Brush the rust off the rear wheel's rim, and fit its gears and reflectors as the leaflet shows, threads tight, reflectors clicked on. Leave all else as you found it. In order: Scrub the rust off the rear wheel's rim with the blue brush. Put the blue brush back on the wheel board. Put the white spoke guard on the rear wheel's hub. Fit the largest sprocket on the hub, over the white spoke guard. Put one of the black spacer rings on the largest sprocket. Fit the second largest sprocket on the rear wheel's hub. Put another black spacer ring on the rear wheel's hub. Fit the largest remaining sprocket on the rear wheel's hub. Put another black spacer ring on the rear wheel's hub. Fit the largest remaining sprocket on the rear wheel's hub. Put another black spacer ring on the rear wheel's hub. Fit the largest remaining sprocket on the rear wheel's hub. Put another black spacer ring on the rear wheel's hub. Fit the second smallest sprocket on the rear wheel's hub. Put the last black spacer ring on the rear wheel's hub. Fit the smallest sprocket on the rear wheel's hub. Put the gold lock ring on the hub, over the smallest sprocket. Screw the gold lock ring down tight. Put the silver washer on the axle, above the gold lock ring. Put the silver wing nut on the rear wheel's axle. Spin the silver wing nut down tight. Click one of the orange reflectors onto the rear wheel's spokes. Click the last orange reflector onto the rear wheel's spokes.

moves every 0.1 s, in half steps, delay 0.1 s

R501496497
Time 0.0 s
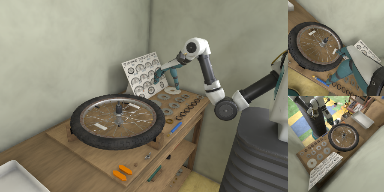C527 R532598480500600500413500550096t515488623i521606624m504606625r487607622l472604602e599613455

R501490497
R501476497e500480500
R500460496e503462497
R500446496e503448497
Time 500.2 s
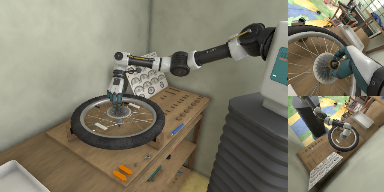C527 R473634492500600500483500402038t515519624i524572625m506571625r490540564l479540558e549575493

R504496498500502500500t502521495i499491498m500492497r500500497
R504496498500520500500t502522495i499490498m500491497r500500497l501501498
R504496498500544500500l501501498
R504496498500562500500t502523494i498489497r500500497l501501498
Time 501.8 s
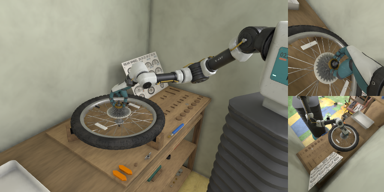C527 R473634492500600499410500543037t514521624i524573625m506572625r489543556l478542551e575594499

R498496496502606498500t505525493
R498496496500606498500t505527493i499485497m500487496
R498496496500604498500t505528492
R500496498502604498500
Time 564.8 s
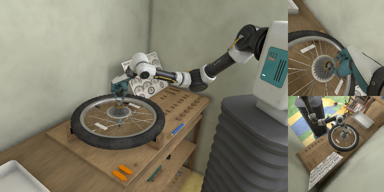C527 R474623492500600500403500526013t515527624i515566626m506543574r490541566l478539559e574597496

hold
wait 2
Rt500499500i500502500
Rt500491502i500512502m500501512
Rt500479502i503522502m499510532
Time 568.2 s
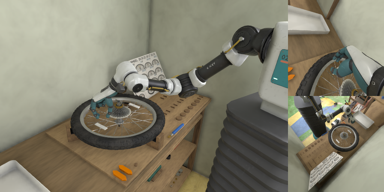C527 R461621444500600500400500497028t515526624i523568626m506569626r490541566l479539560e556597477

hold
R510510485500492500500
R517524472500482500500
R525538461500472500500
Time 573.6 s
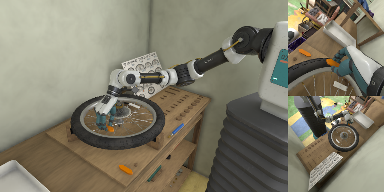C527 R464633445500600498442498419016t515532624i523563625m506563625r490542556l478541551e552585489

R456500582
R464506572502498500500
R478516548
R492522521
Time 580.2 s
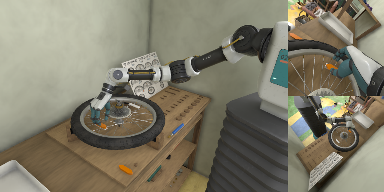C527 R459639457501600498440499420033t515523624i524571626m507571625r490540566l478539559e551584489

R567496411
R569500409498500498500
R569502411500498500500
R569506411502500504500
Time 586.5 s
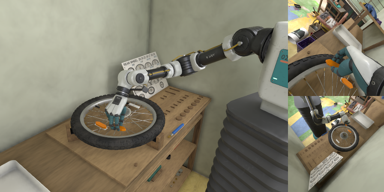C527 R478636445500600499455499411016t515530624i525560626m506562625r490543555l478542551e560580501

B500500465
R502496500500500502500 B500500450
B500500440
B500500438
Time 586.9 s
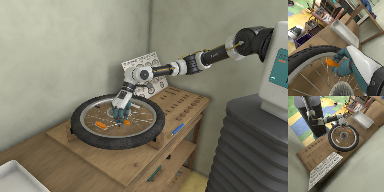C527 R484636465499600499443498418016t515530624i525560626m506562625r490543555l478542551e573580510

B500500441
B500500451
Rt504526490 B500500466
R499498496 B500500484
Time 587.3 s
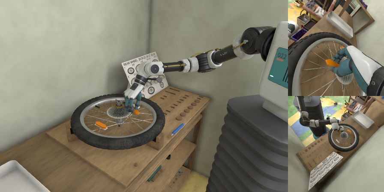C527 R495636486499600499432498427016t515530624i525560626m506562625r490543555l478542551e589580517

hold
hold
hold
hold
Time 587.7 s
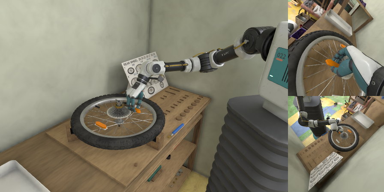C527 R495636487499600499431498427016t516530624i525561626m506562625r490543555l478542551e589580517

hold
R501496516500498500500
R499494537500496500500
R497492560500492500500
R497492574500490500500
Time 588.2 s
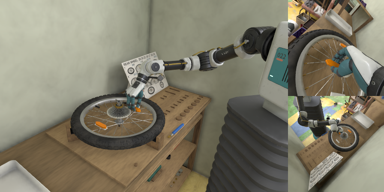C527 R495636492499600499433498426016t516530624i525561626m506562625r490543555l478542551e588576519

R497490586502488500500
R496490588502488500500
R497492584502490500500
R497498574500490500500
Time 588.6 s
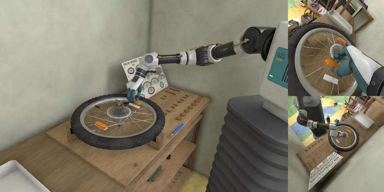C527 R494635510499600499439499421016t516530624i525561626m506562625r490543555l478542551e583572519

R500508547
R501516518
R502512502
R502502498502500500500
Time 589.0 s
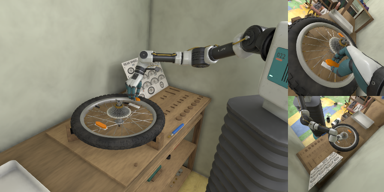C527 R493637519499600499442499418016t516530624i525561626m506562625r490543555l478542551e579574516

hold
hold
hold
Rt504525491i496484494
hold
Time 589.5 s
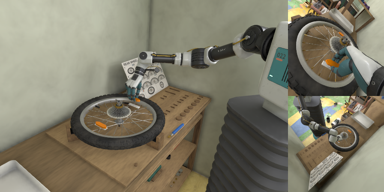C527 R493638519500600499442499418016t516530624i525561626m506562625r490543555l478542551e579574516

hold
hold
Rt502526491m500490496
hold
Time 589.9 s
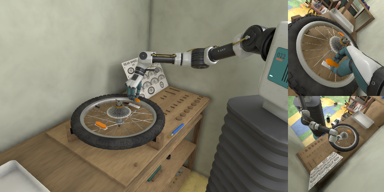C527 R493638519500600499442499418016t517530624i523561626m506560625r490543555l478542551e579574516

R504494497
R506494497
hold
Rt501526490i498484494
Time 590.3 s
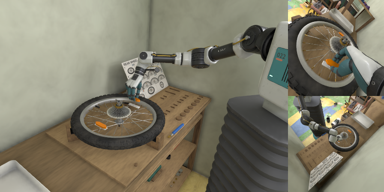C527 R494638519500600500442499418016t517530624i523561626m507561625r490543555l478542551e580574516

hold
R502498498
R500512498500498500500
R498526498
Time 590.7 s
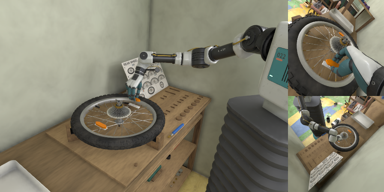C527 R494638519500600499442499418016t516530624i523561626m507561625r490543555l478542551e579575515

R498530498
R500526498502498500500
R502518498
R504512497
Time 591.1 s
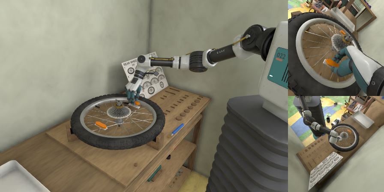C527 R493645519500600500444500417016t516530624i523561626m507561625r490543555l478542551e576579511

R502506498
R504506497
R504508497
Ri498485495
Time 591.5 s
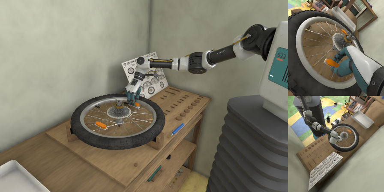C527 R493646519499600500444500417016t516530624i523560626m507561625r490543555l478542551e575579510

hold
hold
R504502497
R504498497
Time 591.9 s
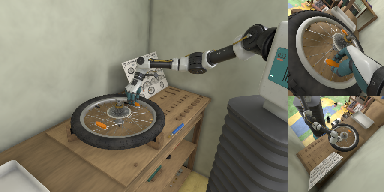C527 R493646519499600500444500417016t516529624i523560626m507561625r490543555l478542551e575579510

R502500500
R500500500
R500500498
R501500496
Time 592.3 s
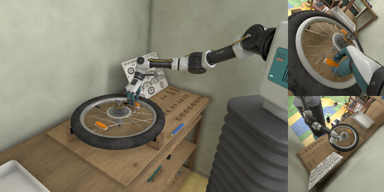C527 R492646520500600500444500417016t516530624i524560626m507561625r490543555l478542551e574579510

hold
R503500495
hold
R505500495
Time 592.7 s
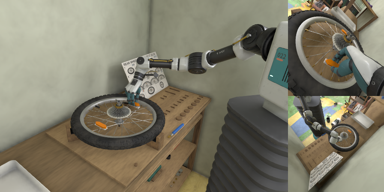C527 R493646519500600500444500417016t516530624i524561626m507561625r490543555l478542551e575579510

R506496497
R506494499
R506494501
hold
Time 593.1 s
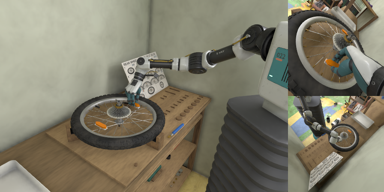C527 R493646519500600500444500417016t515530624i524561626m507562626r490543555l478542551e576579511

R504496501
R503496504i498485494m498488495
hold
R502494502
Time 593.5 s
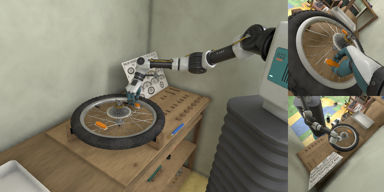C527 R493646519500600499444499417016t515530624i524561626m506562626r490543555l478542551e575579510

R500494500
hold
R500496498
hold
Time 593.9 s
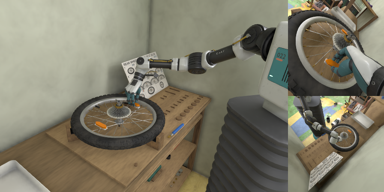C527 R493646519500600500444500417016t515530624i525561626m506562626r490543555l478542551e574579510

R502494498
R504494499
R504498499
R504502499
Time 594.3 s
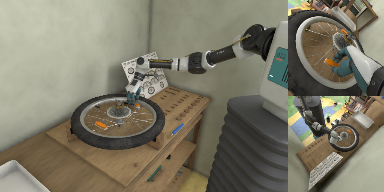C527 R493646519500600500444500417016t515530624i525561626m505562626r490543555l478542551e575579510

R504502499
hold
hold
R504504499
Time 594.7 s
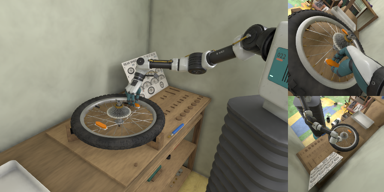C527 R493647519500600500444500417016t515530624i525561626m505562626r490543555l478542551e575579510

R504508499
R504512499
R504516499
R504520499
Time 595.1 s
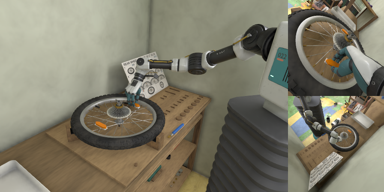C527 R493647519499600500444499417016t515530624i525561626m505562625r490543555l478542551e574580509

R504522499
R504520499
hold
hold
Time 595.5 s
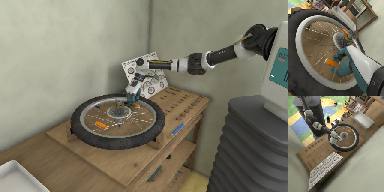C527 R493648519499600499444499417016t516530624i524560625m505561625r490543555l478542551e573580508

R504514499
R504508499
R504502499
R504498499t502525491m500488495
R504492499
